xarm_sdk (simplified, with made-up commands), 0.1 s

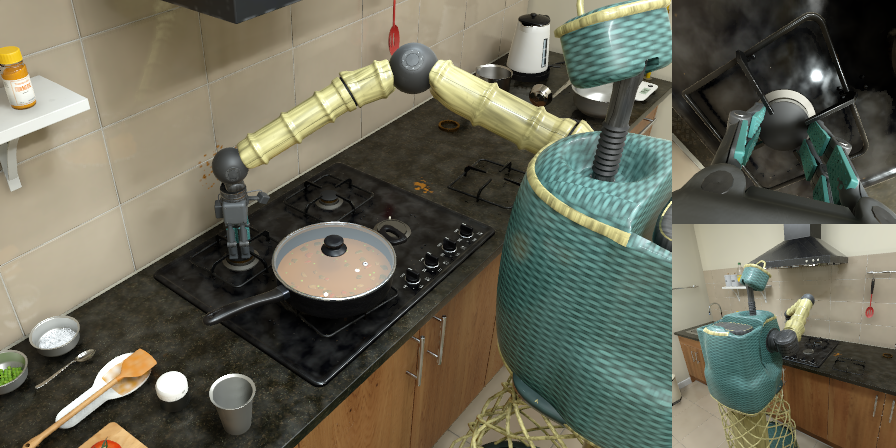R 821 221 46, -1 1 -100, -70 71 1, 56. Base. Camera -261 1117 1098, 53 -62 -58, -77 -64 -1
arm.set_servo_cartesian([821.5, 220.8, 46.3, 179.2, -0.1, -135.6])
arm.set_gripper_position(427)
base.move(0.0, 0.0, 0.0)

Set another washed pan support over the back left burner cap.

arm.set_servo_cartesian([820.7, 220.7, 45.1, 179.9, 0.6, -135.6])
arm.set_gripper_position(564)
